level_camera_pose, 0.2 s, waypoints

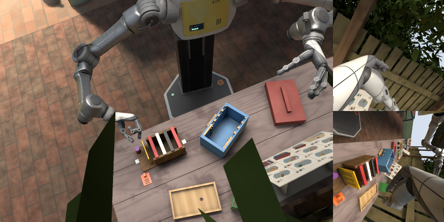R -263 1139 430, 30 61 -73, 88 11 46, 8, tips 16 34 134, 17 67 135, 7 47 81, -11 43 72. L 326 811 477, -74 30 -60, -59 13 79, 104, tips 9 10 133, 25 -112 135, 6 -113 135, -11 -113 131. Base. Camera 1405, -10 90 43, 99 11 0
R434785358530561427588511546008t500500500i500500500m500500500r500500500 L581703369426530440441513579104t500500500i500500500m500500500r500500500 B500500500

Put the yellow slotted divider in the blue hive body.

R438792358532569435591495540008i499501500r501500500 L581703369426531440441513579104
